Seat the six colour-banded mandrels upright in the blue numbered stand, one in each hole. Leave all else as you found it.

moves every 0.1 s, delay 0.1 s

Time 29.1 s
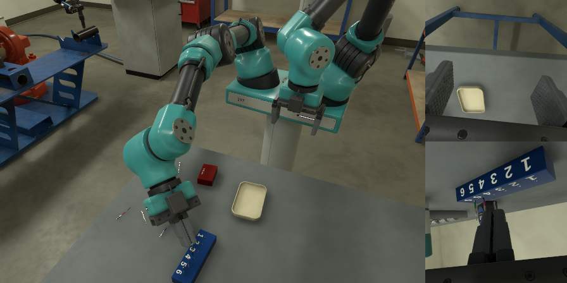C537 R488627334542567438582501557001 L552611412501600500588500452094

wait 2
R500501500
R500503500501500499500
R500504500
R500504500
R500504500
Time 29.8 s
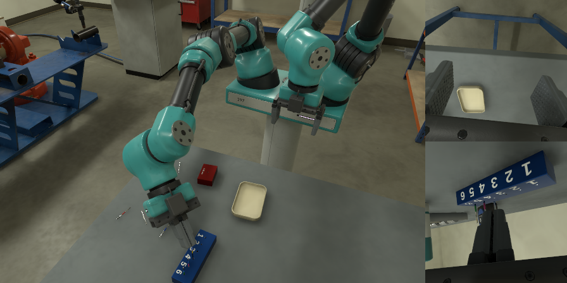C537 R488629334542567439582500557001 L552611412501600500588500452094

R500504500
R500504500
R500504500
R500505500
R500505500
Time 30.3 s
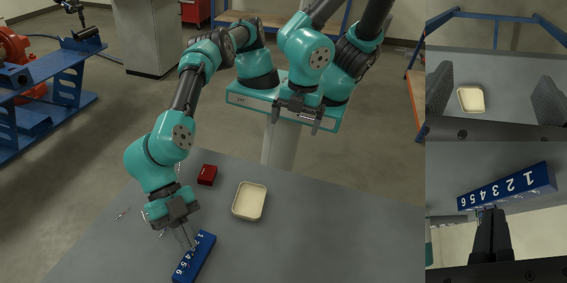C537 R488631334542567439582500557001 L552611412501600500588500452094

R500504501
R500502501
hold
hold
hold
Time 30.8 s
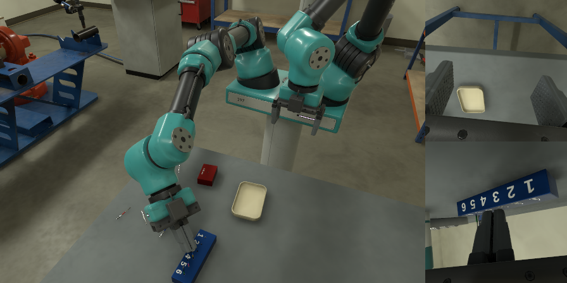C537 R488632334542567439582500557001 L552611412501600500588500452094

hold
R500500500500500500523
hold
hold
hold
hold
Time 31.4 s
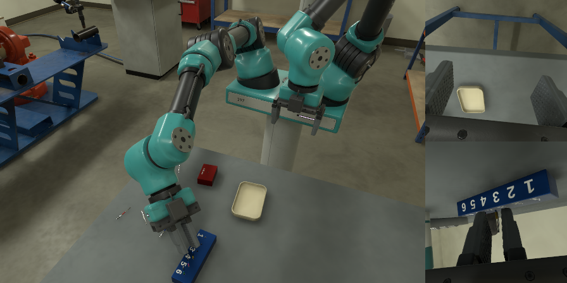C537 R488632334542567439582500557024 L552611412501600500588500452094

hold
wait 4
R494493507500499503500
R488486514501497508500
R480486517502493519500
R476493518504488530500
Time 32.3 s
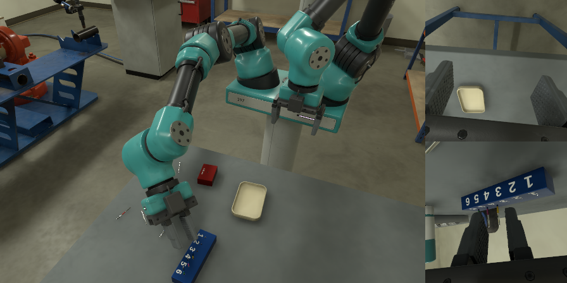C537 R484628338538571441580508560024 L552611412501600500588500452094

R474496518505485536500
R473497517505482539500
R474497516505480538500
R474498516506477538500
R475499515507475537500
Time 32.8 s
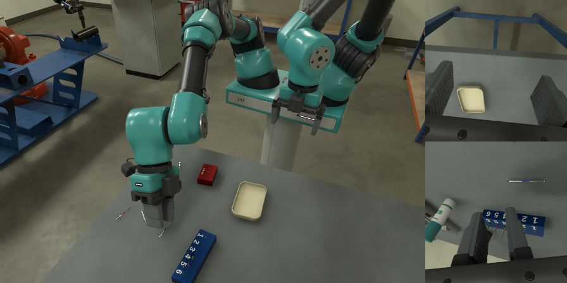C537 R470626348499588453536544582024 L552611412501600500588500452094

R477501515507474535500
R477502515507472533500
R478503515507471531500
R478505515507470529500
R479507515508469528500
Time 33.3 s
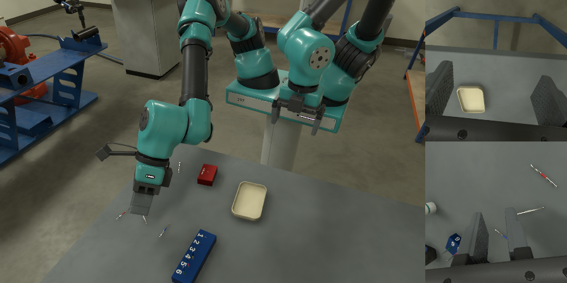C537 R457627356468583454463534586024 L552611412501600500588500452094

R480509515507471524500
R483509513506476519500
R486512511505482514500
R490512508503488508500
R494509504502494504500
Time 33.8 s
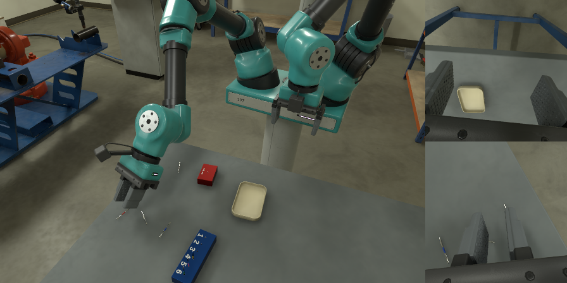C537 R448632363460574447421502562024 L552611412501600500588500452094

R498505501
hold
hold
hold
R500504501500499500492
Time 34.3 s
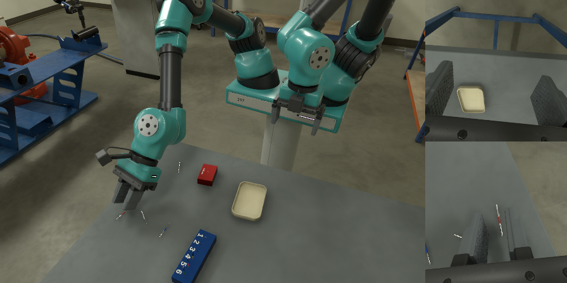C537 R447634363460574446419500559024 L552611412501600500588500452094

R500508502500497500500
R499509502
R500506500
R500505500
R500504500
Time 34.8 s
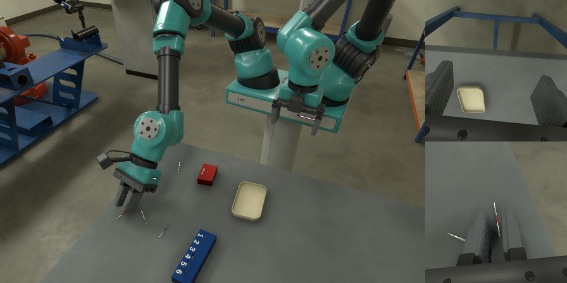C537 R447638364462574445418500557016 L552611412501600500588500452094

hold
hold
R500502500500500500484
hold
R500501500
hold
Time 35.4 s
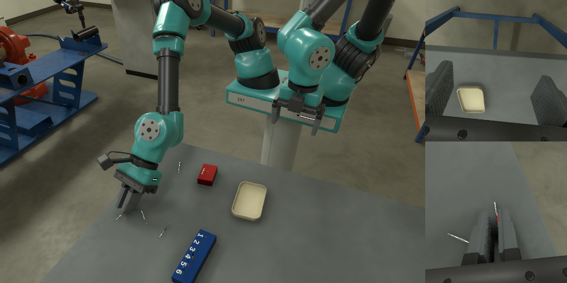C537 R447638364462574445418500557002 L552611412501600500588500452094

hold
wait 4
R500499500
R500496500
R500493500
R500494500
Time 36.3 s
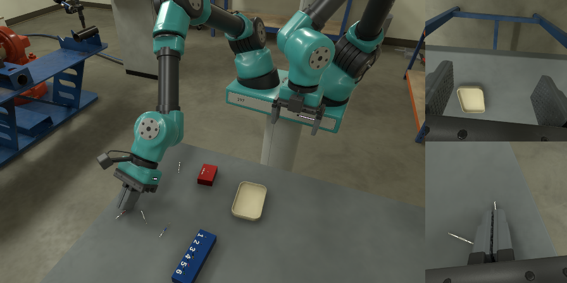C537 R447637364462574445418500557001 L552611412501600500588500452094

hold
hold
hold
R504493496498506495500
R509487493496513490500
R514485490495520485500
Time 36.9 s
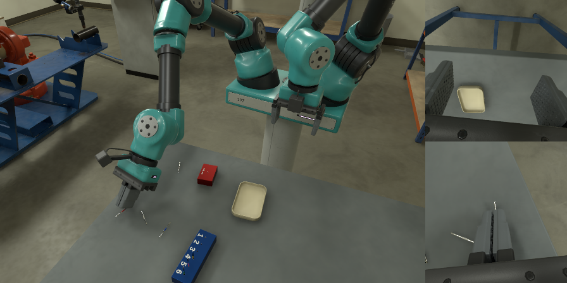C537 R448634363462575446422505562001 L552611412501600500588500452094

R518487487494527479500
R522488485493530475500
R523490485493530473500
R524492486493529472500
R525494486493528470500
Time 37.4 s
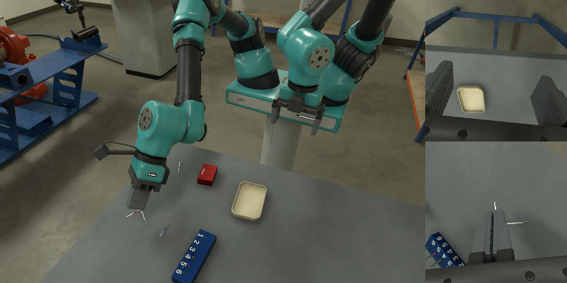C537 R459627356472584453472539588001 L552611412501600500588500452094

R525496486494527469500
R525496485494525468500
R526498485494523466500
R528498485495522465500
R529499484495520463500
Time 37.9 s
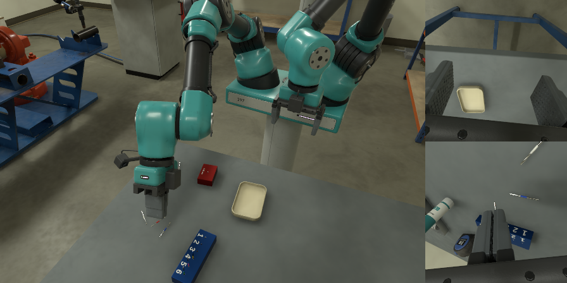C537 R473625348504587450543544579001 L552611412501600500588500452094

R529499483495518463500
R526501485496515467500
R524502487497511472500
R517504490498507479500
R512506492499504485500
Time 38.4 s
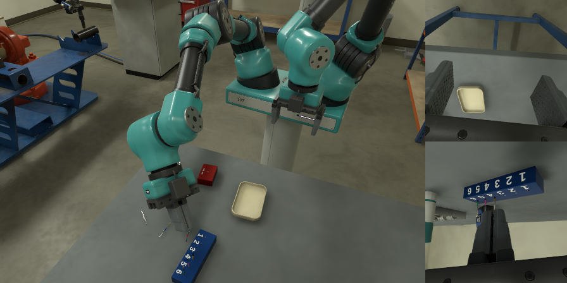C537 R488625340537570439580509559001 L552611412501600500588500452094

R506506496
R502504499500500498500
hold
hold
hold
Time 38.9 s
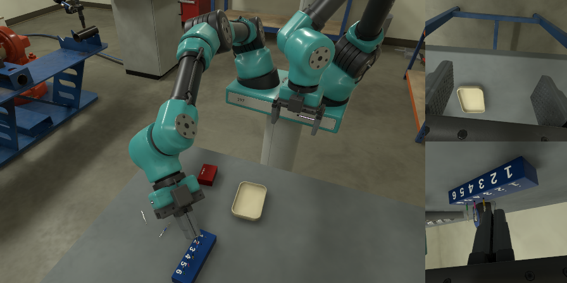C537 R490627338542566438582501558001 L552611412501600500588500452094

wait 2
R500502500
R500504500501500499500
R500505500
R500504500501500499500
R500503500
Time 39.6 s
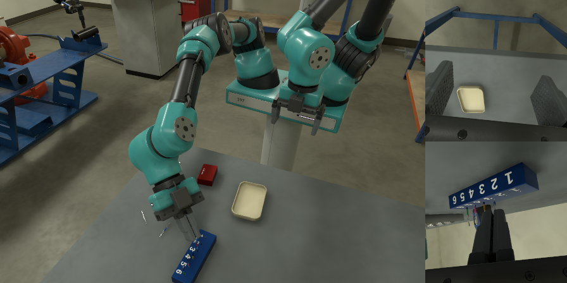C537 R490629338543567439582500557001 L552611412501600500588500452094

R500503500
R500503500
R500504500
R500505500
R500505500
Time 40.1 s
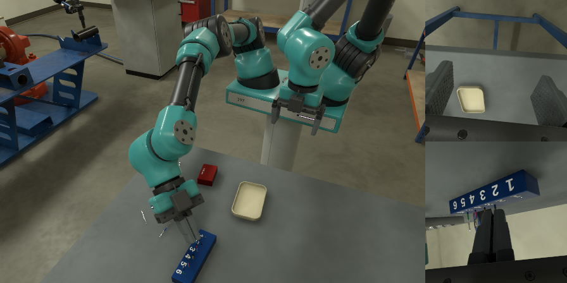C537 R490631338543567439582499558001 L552611412501600500588500452094

R500504500
hold
R500501500
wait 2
R500500500500500500523
hold
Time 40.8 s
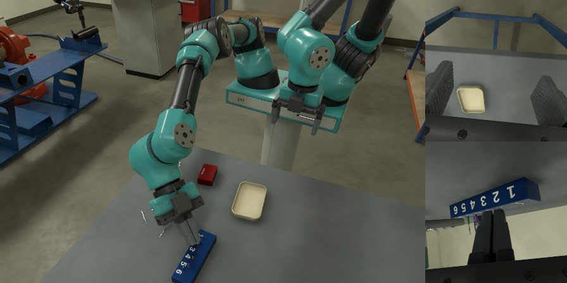C537 R490632338543567439582499558001 L552611412501600500588500452094

hold
hold
hold
hold
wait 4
R495493506500499502500
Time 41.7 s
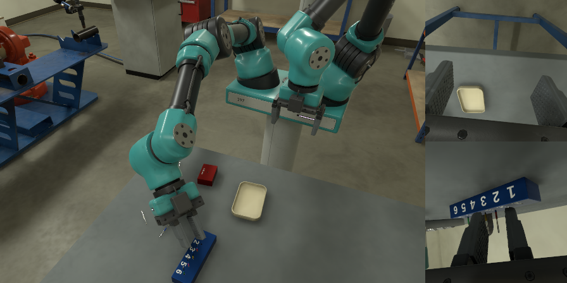C537 R490632338543567439582499558024 L552611412501600500588500452094

R491487512500498506500
R488487513500493517500
R488493510501487528500
R488495508502484533500
R487496507502482535500
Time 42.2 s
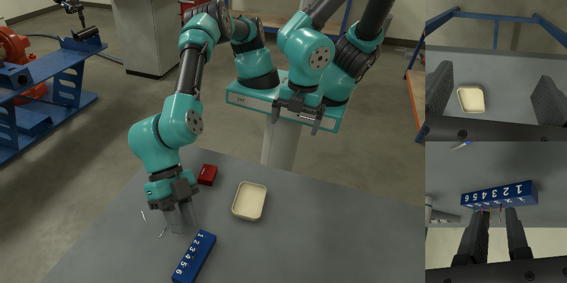C537 R485627344529578445569523568024 L552611412501600500588500452094

R488498507502480535500
R489499506502479535500
R490498505503478534500
R492499505503477532500
R493500505503475531500
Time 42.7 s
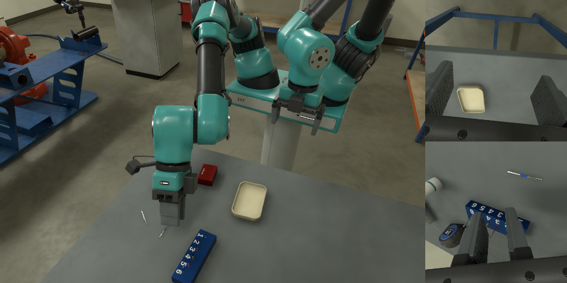C537 R478626347491587452506549587024 L552611412501600500588500452094

R493501504504474530500
R494503504504473528500
R494504505504472527500
R495505505504471526500
R497507505504471525500
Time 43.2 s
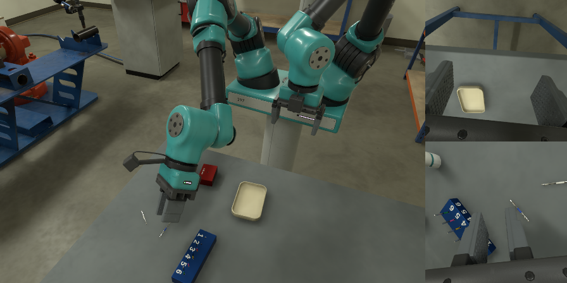C537 R475628350472580448439527575024 L552611412501600500588500452094

R497508505503473521500
R497509505503477517500
R497511504503483512500
R498512503502489508500
R499509502501494504500
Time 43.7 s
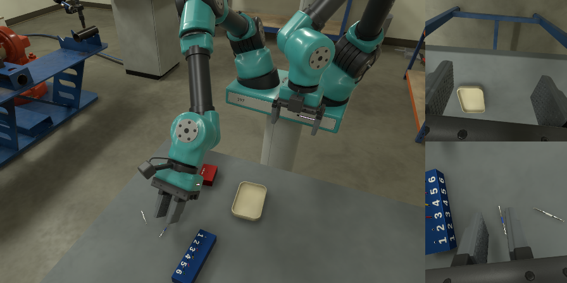C537 R474633352470574440411501546024 L552611412501600500588500452094

R499505501
hold
hold
hold
R499503500500499500492
R499507501
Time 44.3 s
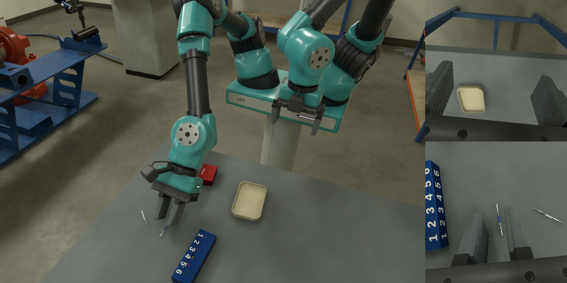C537 R473634353470574440410500544024 L552611412501600500588500452094

R499509502500499500500
R500507501
R500505500
R500503500
hold
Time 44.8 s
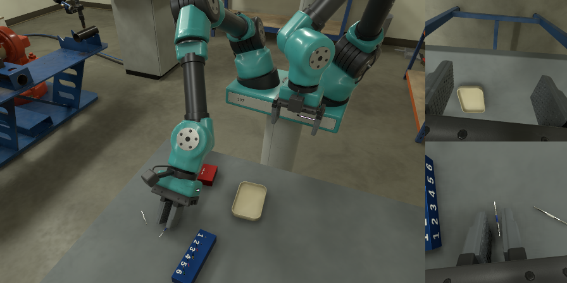C537 R473638353471574440410500543016 L552611412501600500588500452094

hold
R499502500500500500484
hold
hold
hold
hold
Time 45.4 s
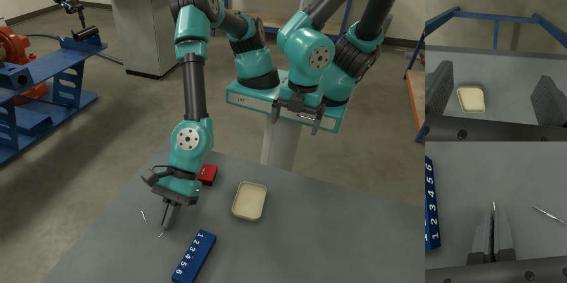C537 R473638353471574440410500543001 L552611412501600500588500452094

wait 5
R500500500
R500499500
R500496499
R500493499
R500494500
hold
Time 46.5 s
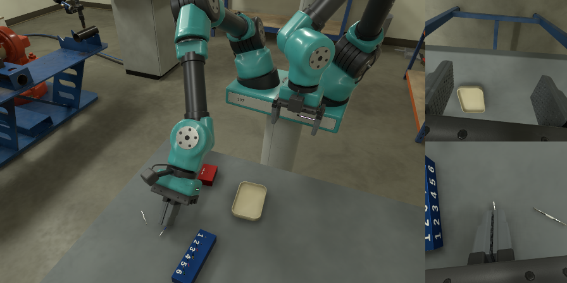C537 R473636353471574440410500543001 L552611412501600500588500452094

hold
hold
R501493498499507495500
R503487497498514490500
R505485495496522484500
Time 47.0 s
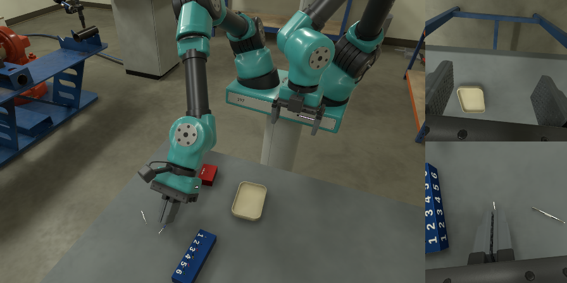C537 R474633352471576441415508552001 L552611412501600500588500452094

R504487495496529478500
R507488494496532474500
R508490494496533472500
R509493495496532471500
R510494495496530469500
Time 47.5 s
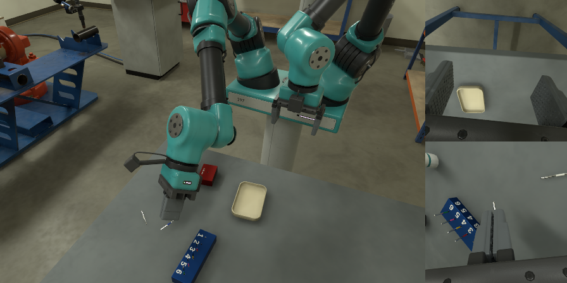C537 R477627350479585451471543585001 L552611412501600500588500452094

R511495495497529468500
R511496495497528467500
R513497494497527465500
R513499494498524464500
R515499493498522462500
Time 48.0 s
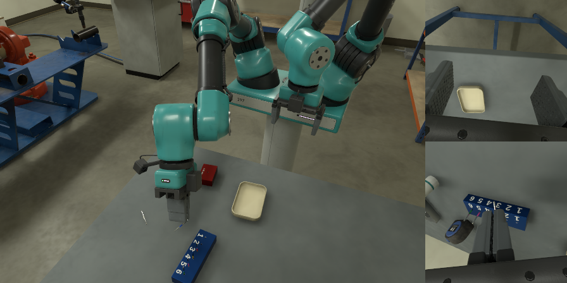C537 R484625346511586450545541579001 L552611412501600500588500452094

R515499493498520462500
R514500493499517465500
R512502494500513470500
R510504495500509478500
R507506497500506486500
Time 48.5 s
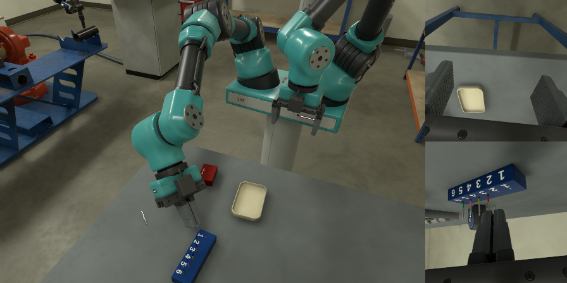C537 R491625343540570441579505561001 L552611412501600500588500452094

R503505499500503493500
R500503500
R500502500
hold
hold
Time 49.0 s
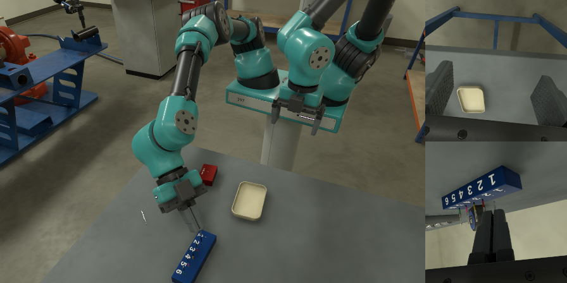C537 R492627343544566440582497557001 L552611412501600500588500452094

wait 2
R500501500
R500503499499500501500
R500504499
R500504500500500501500
R500504500
R500503500
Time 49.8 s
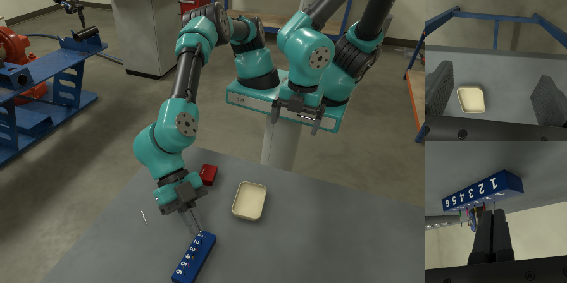C537 R492629342544567439582499558001 L552611412501600500588500452094

R500503500
R500504500
R500506500
R500505500
R500504500
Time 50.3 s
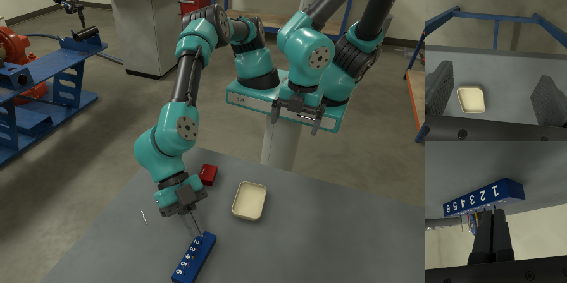C537 R492631342543567439582499558001 L552611412501600500588500452094

R500502500
hold
hold
R500500500500500500523
hold
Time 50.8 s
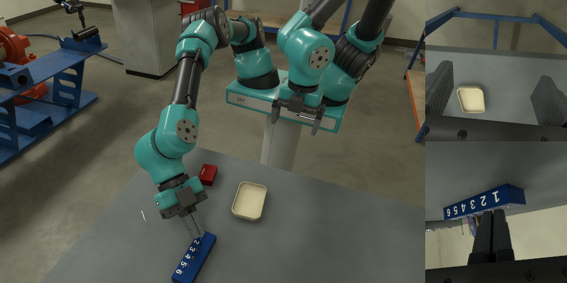C537 R492632342543567439582499558001 L552611412501600500588500452094

hold
hold
hold
hold
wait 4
R496493507501502498500
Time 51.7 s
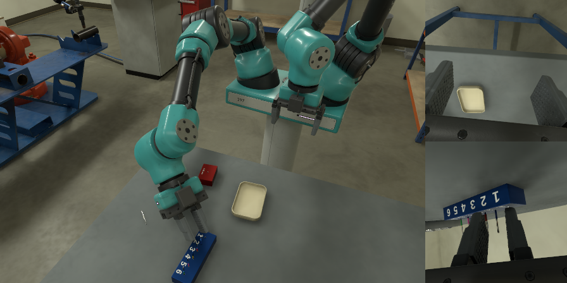C537 R492632342543567439582499558024 L552611412501600500588500452094

R492487513504505495500
R489488514509513489500
R490495513515521482500
R490497513518527478500
R491498513519529476500
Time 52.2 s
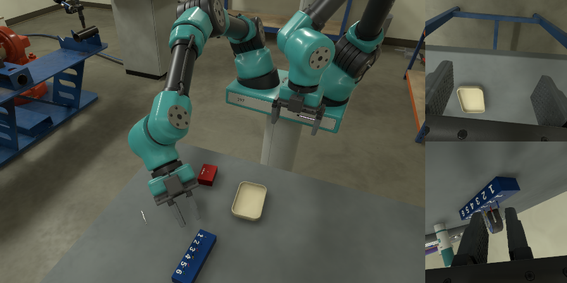C537 R487628349542568441591468527024 L552611412501600500588500452094

R491498511518529476500
R490498510518529476500
R491498509518529477500
R490499508518530477500
R489499507517531477500
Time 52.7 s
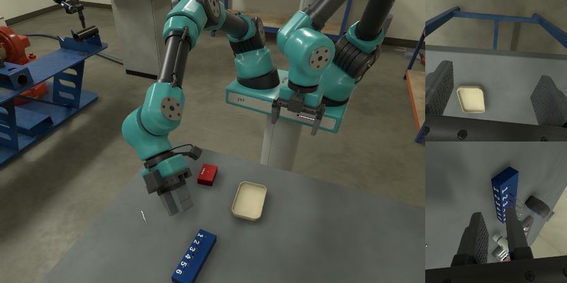C537 R482627355540571442564433463024 L552611412501600500588500452094

R488500506517531477500
R487500505516531476500
R486500504515531477500
R486500504515531477500
R486502504515531477500
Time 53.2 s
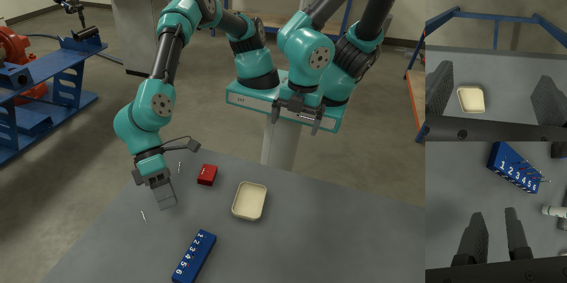C537 R475627357537572441498437422024 L552611412501600500588500452094

R483503504515532477500
R482503504514532477500
R481505504513532477500
R482507504513532477500
R483508504512528480500
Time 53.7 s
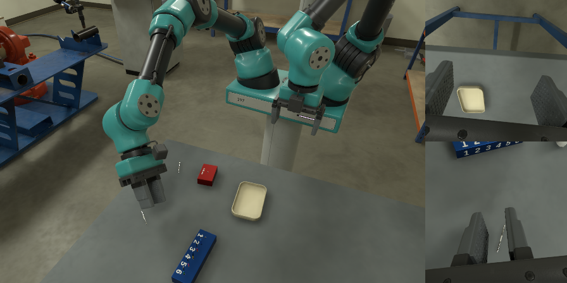C537 R465629359532573440430475433024 L552611412501600500588500452094

R484508504510523483500
R487509504507518487500
R491510503505512492500
R495508502503506496500
R498505501
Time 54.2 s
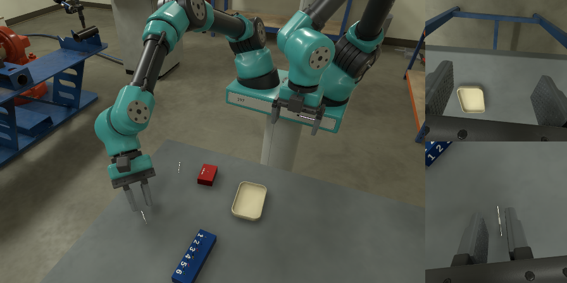C537 R458634361530574440411500455024 L552611412501600500588500452094

hold
R501501500500500500500
hold
hold
R499504500500500500492
R499508501
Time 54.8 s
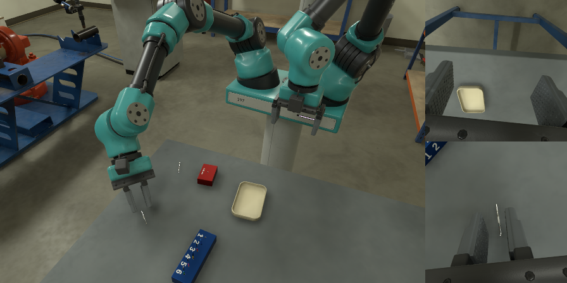C537 R458634361530574440411500455024 L552611412501600500588500452094

R500508501
R500506500
R500505500
R500503500
R500502500
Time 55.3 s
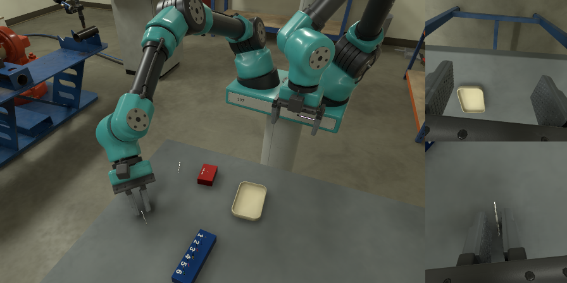C537 R458638361530574440411500455016 L552611412501600500588500452094

hold
hold
R500502500500500500484
R500501500
hold
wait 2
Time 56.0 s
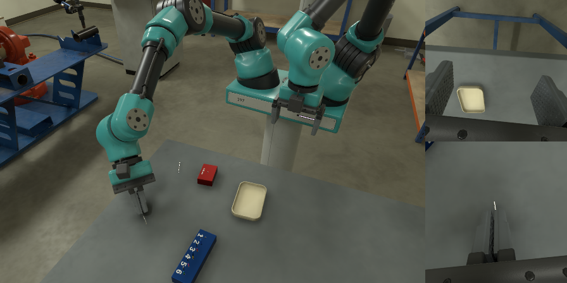C537 R458638362530574440411500455001 L552611412501600500588500452094

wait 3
R500500500
R500499500
R500496499
R500493499
R500494500
hold
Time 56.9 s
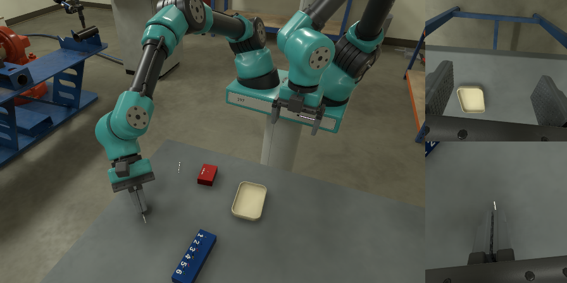C537 R458636361530574440411500455001 L552611412501600500588500452094

R501499500
hold
R500500500
R502498500499497502500
R506493499497492506500
